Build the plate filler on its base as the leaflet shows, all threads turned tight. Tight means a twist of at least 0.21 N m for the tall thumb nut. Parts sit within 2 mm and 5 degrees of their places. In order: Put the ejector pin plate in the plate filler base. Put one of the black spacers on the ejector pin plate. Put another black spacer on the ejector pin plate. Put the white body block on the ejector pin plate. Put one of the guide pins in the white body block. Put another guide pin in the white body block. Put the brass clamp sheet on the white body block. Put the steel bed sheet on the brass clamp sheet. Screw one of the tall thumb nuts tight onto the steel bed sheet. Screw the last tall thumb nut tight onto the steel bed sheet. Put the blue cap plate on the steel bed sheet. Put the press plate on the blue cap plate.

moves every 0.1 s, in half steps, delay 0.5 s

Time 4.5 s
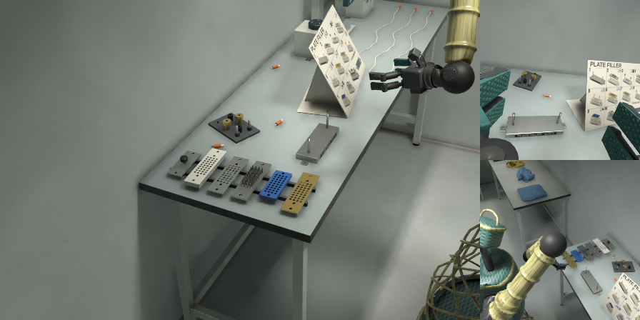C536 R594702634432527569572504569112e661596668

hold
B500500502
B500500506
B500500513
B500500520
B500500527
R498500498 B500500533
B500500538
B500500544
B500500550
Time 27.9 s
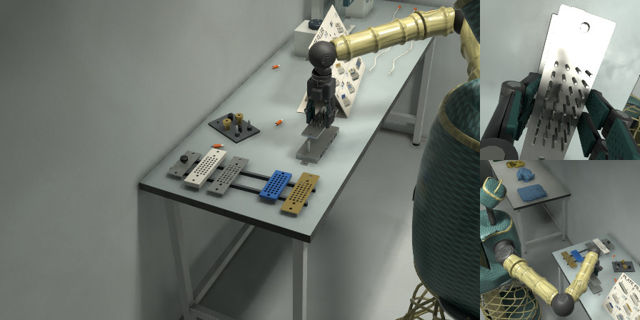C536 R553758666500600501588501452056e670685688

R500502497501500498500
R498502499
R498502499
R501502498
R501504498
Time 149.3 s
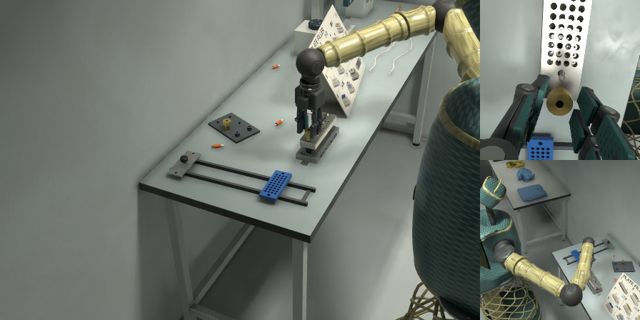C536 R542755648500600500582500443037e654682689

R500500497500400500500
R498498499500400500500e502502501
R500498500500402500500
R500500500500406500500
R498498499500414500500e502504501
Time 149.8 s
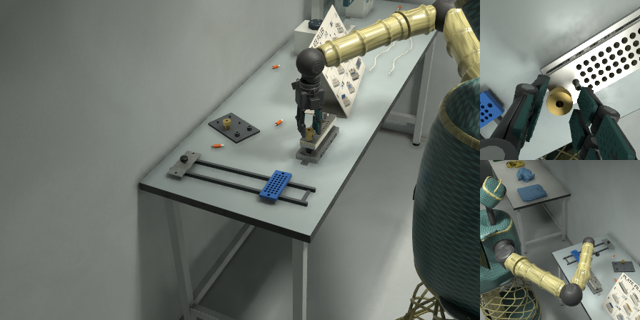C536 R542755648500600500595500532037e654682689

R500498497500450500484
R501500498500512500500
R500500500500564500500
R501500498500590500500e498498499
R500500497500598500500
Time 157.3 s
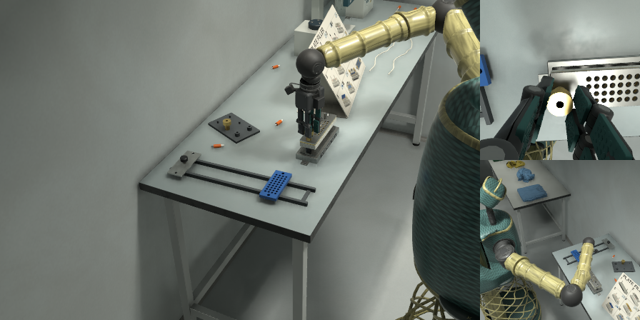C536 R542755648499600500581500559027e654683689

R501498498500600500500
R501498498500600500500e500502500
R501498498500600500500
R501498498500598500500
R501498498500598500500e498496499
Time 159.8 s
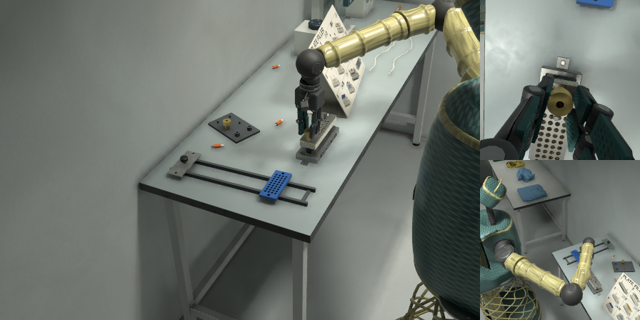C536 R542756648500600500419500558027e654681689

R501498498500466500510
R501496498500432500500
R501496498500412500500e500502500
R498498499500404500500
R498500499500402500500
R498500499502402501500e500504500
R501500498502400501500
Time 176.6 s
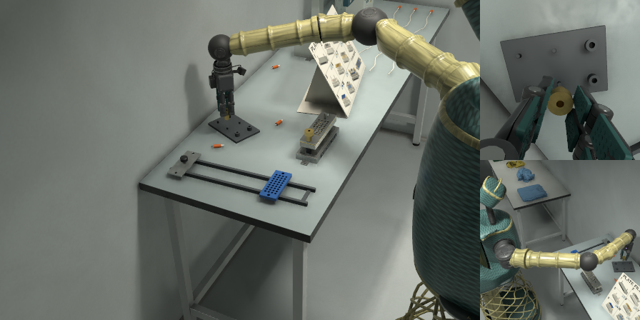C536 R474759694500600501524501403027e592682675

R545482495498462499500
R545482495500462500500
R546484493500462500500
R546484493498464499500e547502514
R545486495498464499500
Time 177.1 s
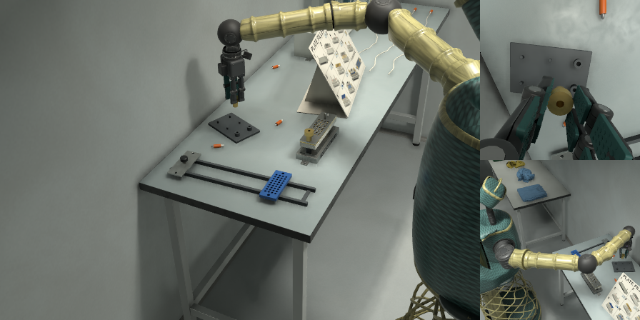C536 R483746693500600501549501413027e602676679

R545486495498462499500
R546486493501462498500
R546486493501462498500
R543486493498462499500e544506509
R545488495498464499500
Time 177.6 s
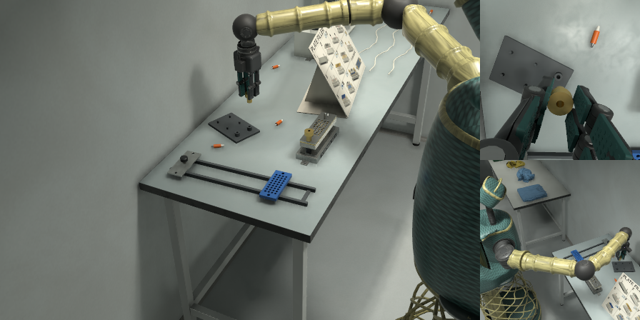C536 R496742692500600501577501436027e616675683

R545492495500464500500
R545492492500462500500
R546492493498462499500
R545492495498462499500
R545496495501462498500e545512505
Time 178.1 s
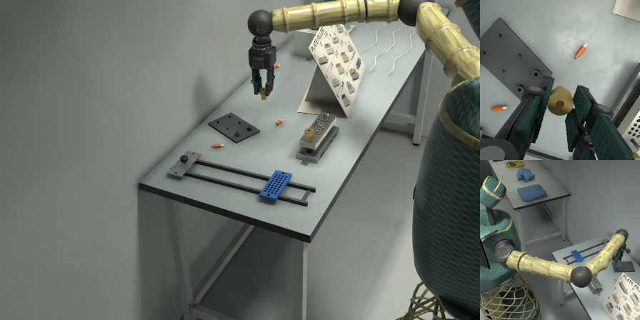C536 R508739691500600501595500468027e628675686

R545496495501462498500
R546498493498462499500
R545498492498464499500
R545498495500464500500
R545500495500462500500
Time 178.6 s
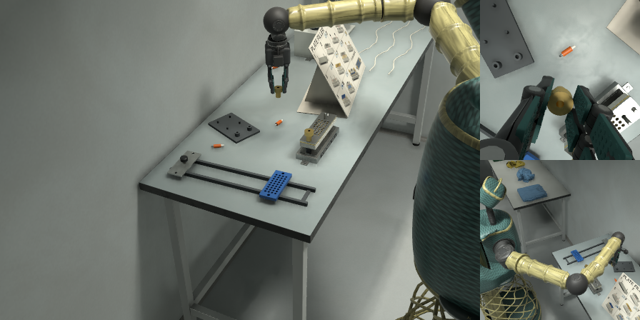C536 R521737689500600501600500503027e641675688

R546502493500462500500
R545502492500462500500
R543500493501462498500e540516498
R545500495501464498500
R545502495498464499500
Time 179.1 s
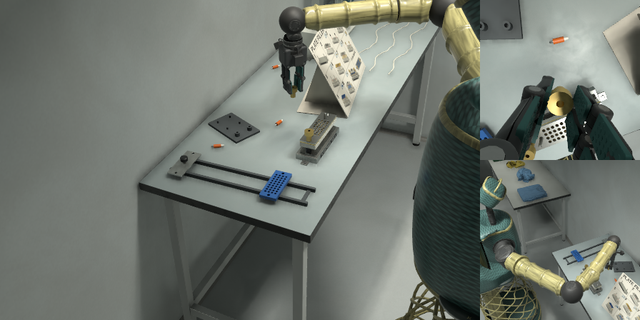C536 R533737688500600501593500538027e654678688

R546502493498462499500
R545504495500462500500
R543510493500464500500
R541514494500466500500
R534520496501472498500
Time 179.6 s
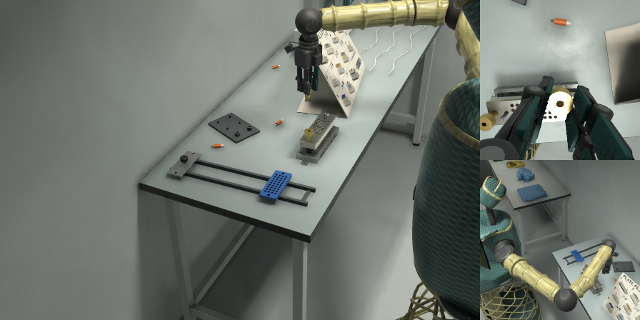C536 R546738687500600502573499568027e666681688

R527526495500478497500
R515532497498488499500
R505536497500494500500
R501528498
R498518499
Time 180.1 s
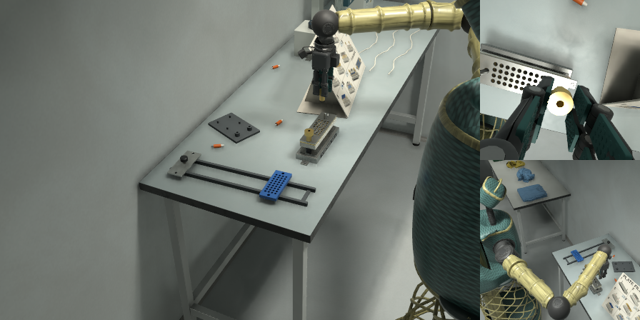C536 R558741685499600501545499589027e679685686

hold
R501500498
hold
hold
hold
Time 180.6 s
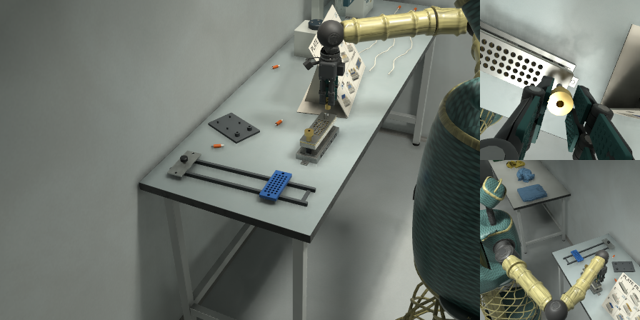C536 R562749685500600501535499594027e682688685

R500500497
R500506497497500500500
R501510496
R500510497
R500508497
R500506500
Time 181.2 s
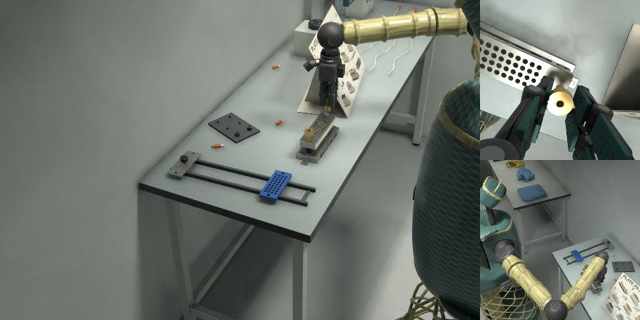C536 R562751685500600501535499594027e682688685

R500504500
R501504498
R500502497
R500502497
hold
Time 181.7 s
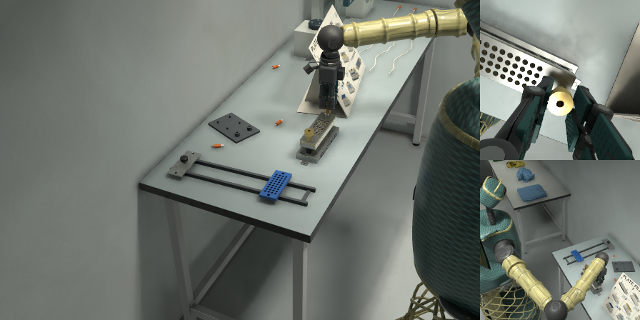C536 R562753685500600500535500594027e682688685

hold
R500500500500532500500
R500500500500566500500
R500500500500586500500e497504500
R500500500500594500500
R500500500500598500500
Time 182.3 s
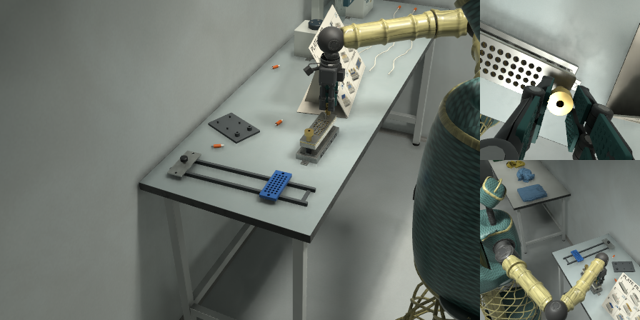C536 R562754685500600500535500594027e682688685

R500500500500600500500
R500500500500600500500e497504500
R500500500500598500500
R500500500500600500500
R500500500500600500500
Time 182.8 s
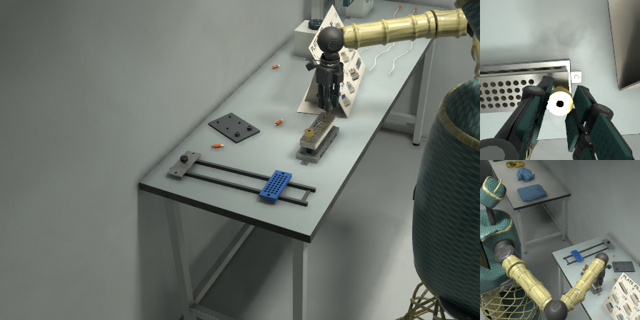C536 R562754685500600500581500558027e682689685

R500500500500600500500
R500500500500598500500
R500500500500598500500e502508501
R501500498500600500500
R501500498500600500500
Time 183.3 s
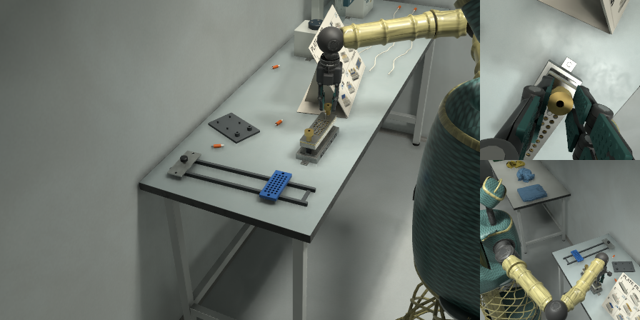C536 R562754685500600500591500460027e682688685

R501500498500600500500
R501500498500600500500
R501500498500600500500
R501500498500600500500
R501500498500598500500
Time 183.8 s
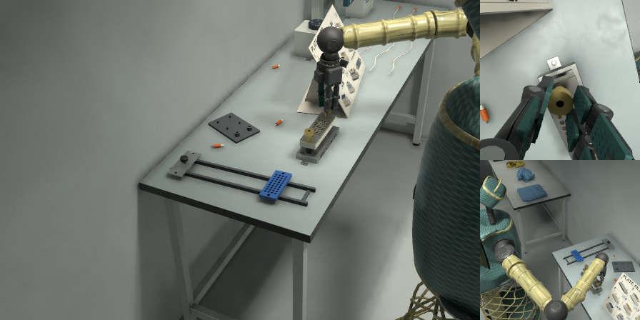C536 R562754685500600500522500402027e682689686

R501500498500598500500e497506500
R501500498500600500500
R501500498500600500500
R501500498500598500500
R501500498500598500500
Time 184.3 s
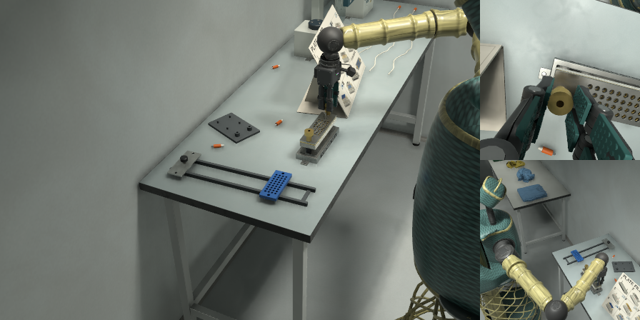C536 R562754685500600501441500419027e682688685

R501500498500600500500
R501500498500600500500e497506500
R500500497500592500500
R501500498500580500500
R500500497500550500500
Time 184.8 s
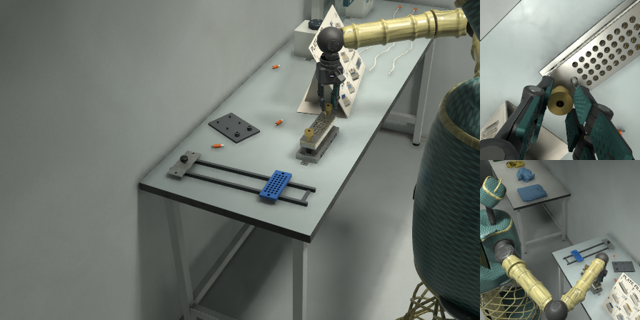C536 R562755685500600501400500508027e682688685

R501500498500520500500
hold
hold
R498498499
hold
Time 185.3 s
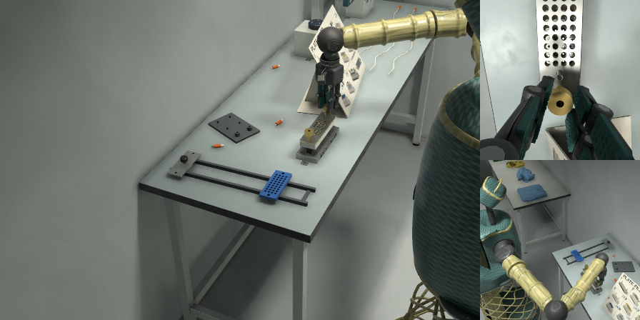C536 R562755685500600500435500576027e682689685

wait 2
R501500498500468500510
R500500497500434500500
R498500499500414500500
R498498499500406500500
R501498498500402500500
R501498498500400500500e500504500
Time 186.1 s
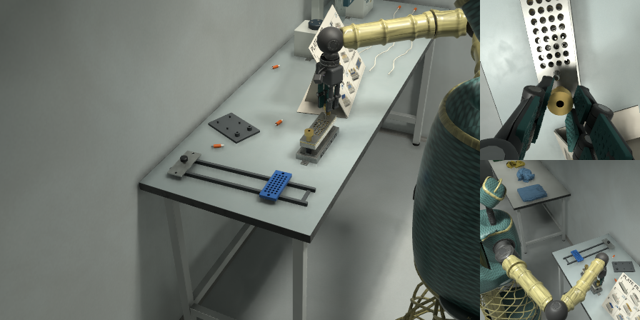C536 R562755685500600500442500582027e682689685

R498498499500400500500
R498500499500402500500
R498500499500402500500
R501498498500400500500
R501498498500400500500e500504500
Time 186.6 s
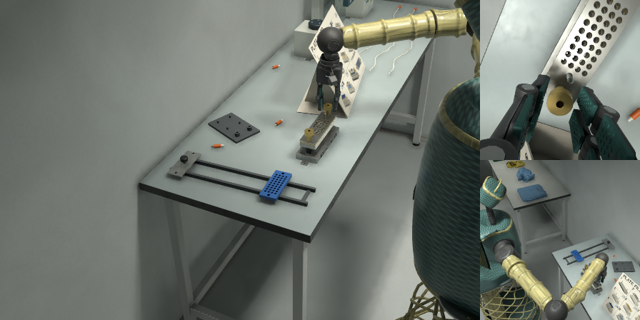C536 R562755685500600500401500517037e682688685

R500500497500402500500
R498500499500402500500
R498498499502400501500
R501498498502400501500
R501498498500402500500e497506500
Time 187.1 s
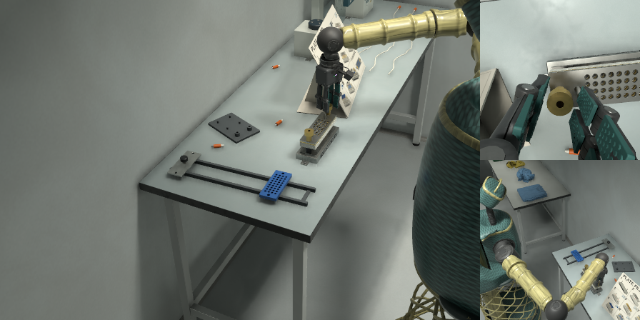C536 R562755685500600500428500430037e682688685

R498500499501402498500
R498500499501400498500
R498498499500400500500
R501498498500402500500
R501498498500402500500
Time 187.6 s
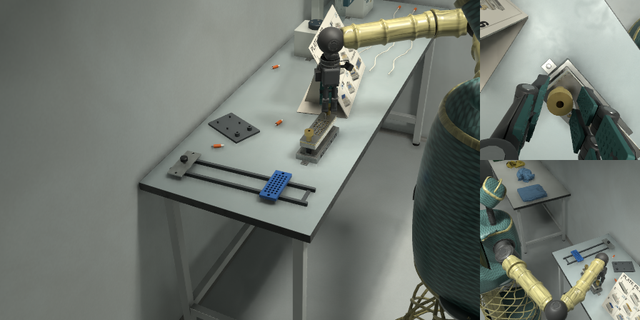C536 R562755685499600500514501401037e682688685

R498498499500400500500e502508501
R498500499500400500500
R501502498500402500500
R501498498500402500500
R500498497500400500500
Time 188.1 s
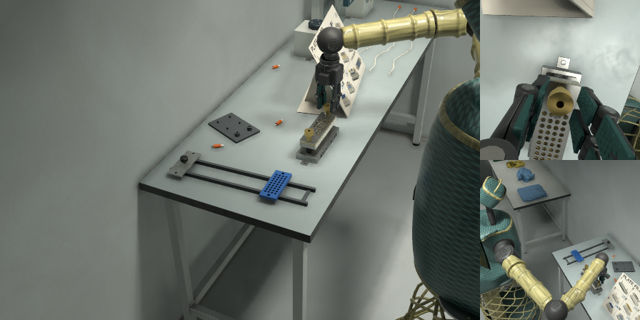C536 R562755685500600501592500461037e682688685

R498498499500400500500
R500498500500408500500
R500498500500422500485
R500500497500476500500
R500500497500538500500
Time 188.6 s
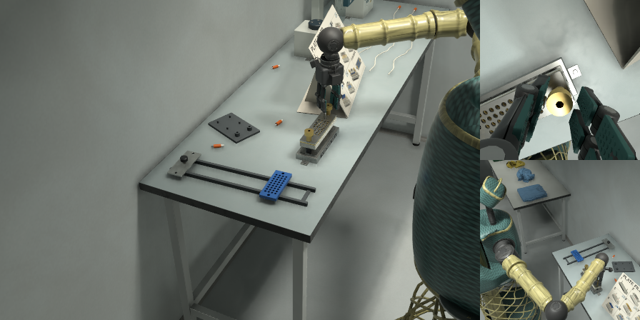C536 R562755685500600500590500543037e682689685

R500500500500576500500e500506500
R500500500500592500500
R500500500500598500495
R500500500500600500500
R500500500500600500500
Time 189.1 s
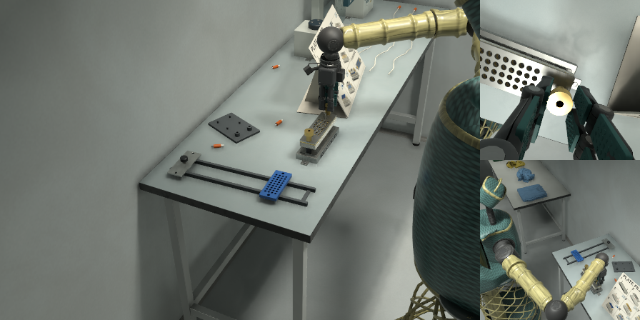C536 R562755685500600500544500590027e682688685

R500500500500600500500e497504500
R500500500500600500500
R500500500500600500500
R500500500500600500500
R500500500500600500500
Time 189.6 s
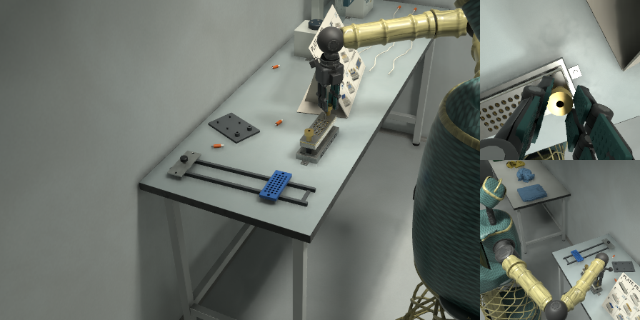C536 R562755685500600500596500528027e682688685

R500500500500598500500e497504500
R500500500500598500500
R501500498500600500500
R501500498500600500500
R500500500500600500500
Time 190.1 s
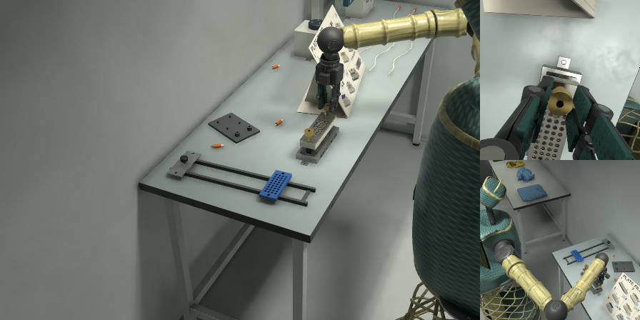C536 R562755685500600500579501439027e682688685

R500500500500600500500
R501500498500598500500e497506500
R501500498500598500500
R501500498500600500500
R501500498500600500500
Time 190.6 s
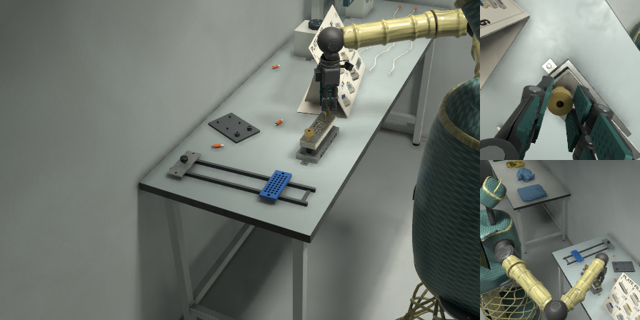C536 R562755685499600500488500401027e682688685

R500500500500600500500
R500500500500600500500
R501500498500600500500e497506500
R501500498500600500500
R501500498500598500500
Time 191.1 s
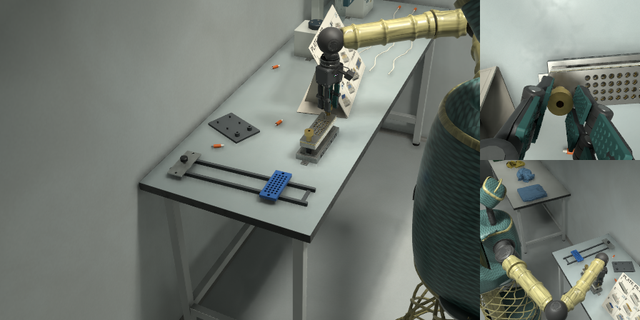C536 R562755685500600501418500443027e682688685

R501500498500592500500
R501500498500584500500
R501500498500558500500
R501500498500526500500
hold
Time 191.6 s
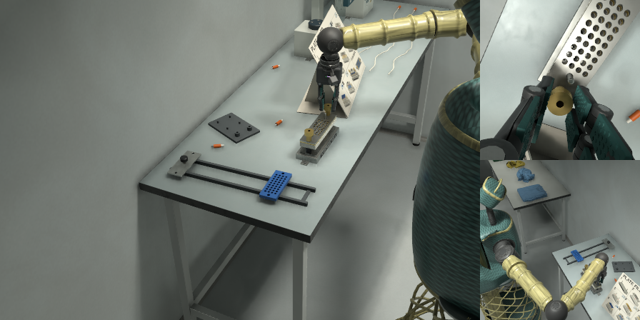C536 R562755685500600501409500541027e682688685

hold
R501500498500466500510
R501500498500432500500
R500500500500414500500e502508501
R498498499500404500500
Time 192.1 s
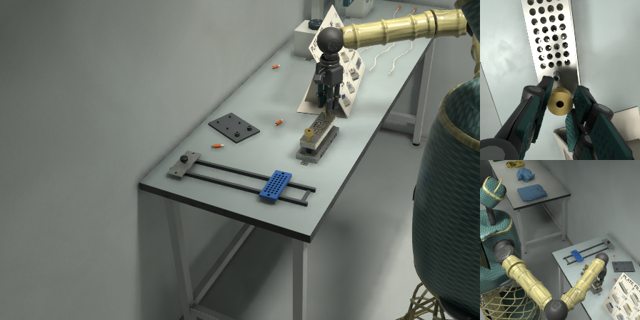C536 R562755685500600500442500582027e682688685

R500500497500400500500
R498498499500400500500
R498498499500402500500
R498498499500402500500
R500498497500400500500
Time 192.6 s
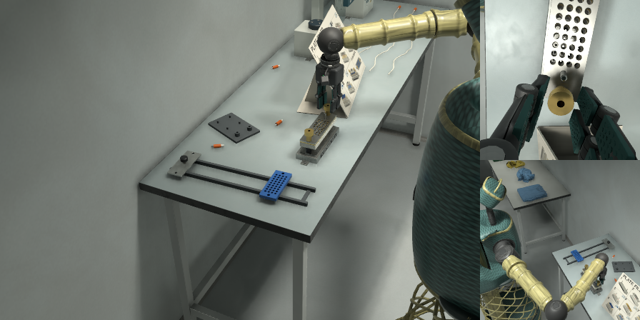C536 R562755685500600500415500552037e682689685

R501500498500400500500e503504500
R501500498500402500500
R500500500500402500500
R498498499500400500500
R500498497500400500500
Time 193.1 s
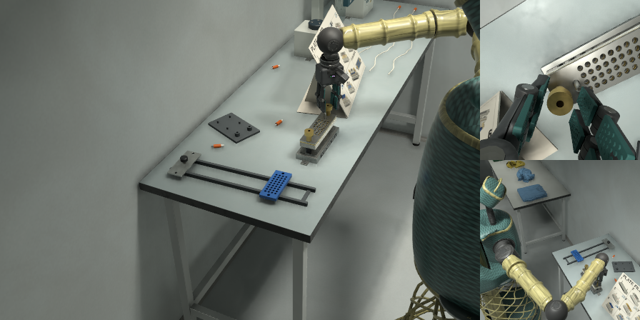C536 R562755685500600500412500453037e682688685

R500498497502402501500e500506500
R498498499502402501500
R500500500500400500500
R500498500500400500500
R500498497501400498500
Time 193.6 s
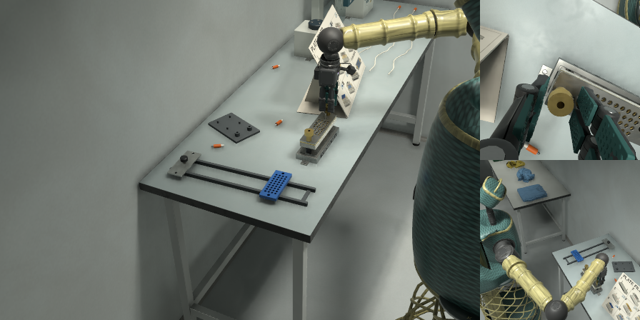C536 R562755685500600500476500403037e682688685

R500498497501400498500
R498500499500402500500e497506500
R500500500500402500500
R501500498500400500500
R500498497500400500500
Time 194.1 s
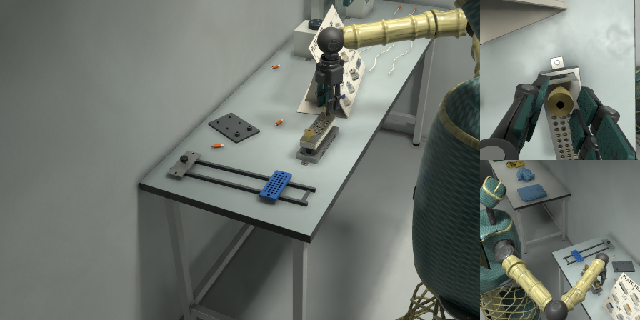C536 R562755685500600500564500423037e682688685

R500498497500402500500
R498498499500402500500
R500500500500402500500e502508501
R501500498500408500500
R501500498500422500485
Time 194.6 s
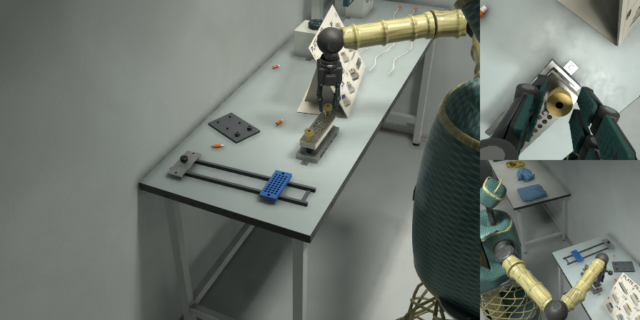C536 R562755685500600501600500507037e682689685

R498498499500474500500
R498498499500536500500
R500500500500578500500
R500500500500594500500
R500500500500598500494
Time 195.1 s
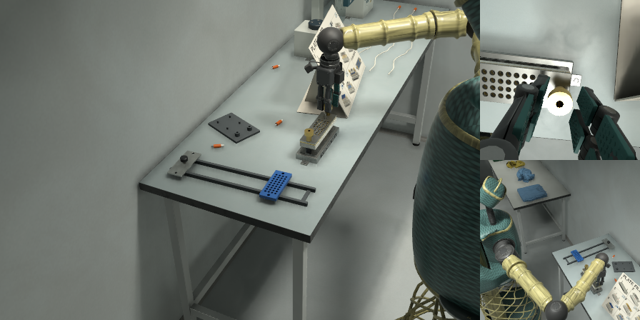C536 R562755685500600500556500583037e682689686

R500500500500600500500
R500500500500600500500e500504500
R500500500500600500500
R500500500500600500500
R500500500500600500500
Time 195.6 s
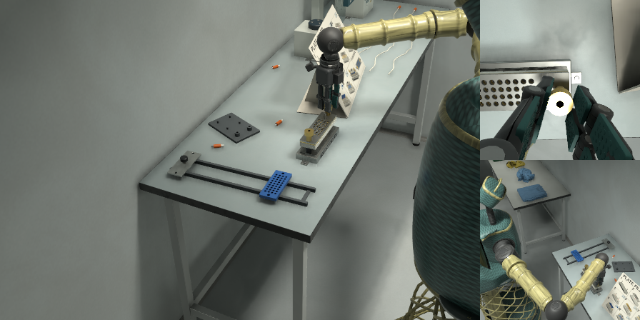C536 R562755685500600500584500554027e682688685

R500500500500598500500
R500500500500598500500e500504500
R501500498500600500500
R501500498500600500500
R501500498500600500500
